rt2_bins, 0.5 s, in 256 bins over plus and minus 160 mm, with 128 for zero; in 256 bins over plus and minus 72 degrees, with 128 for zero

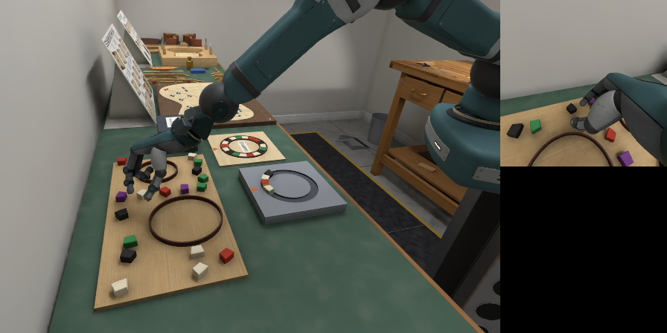R 715 363 69, 6 50 -86, 99 -13 0, 16, tips 15 25 124, 15 69 125, 6 44 74. Base. Camera 376 766 429, 23 -83 -51, -95 -31 6

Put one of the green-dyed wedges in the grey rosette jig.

0 141 143 114 128 129 129 212 128 128 128 128 128 128 128 128 128 128 128 128
